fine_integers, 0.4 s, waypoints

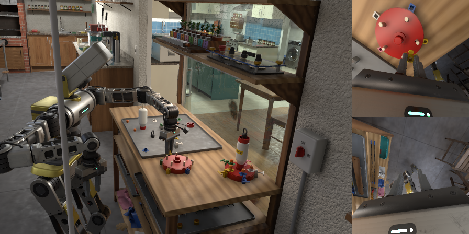R 297 -362 102, 0 0 -100, -50 -87 0, 37. L 526 55 102, -1 1 -100, -48 -88 0, 17. Base. Camera 736 -1314 796, -12 93 -35, 99 15 5
29727,-36160,10152,30336,-8119,7,3681,52614,5483,10180,-30401,7720,238,1659,0,0,0

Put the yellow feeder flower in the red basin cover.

29717,-36161,10148,30347,-8122,-2,3681,54670,2692,8682,-30388,7755,60,798,-1,2,3
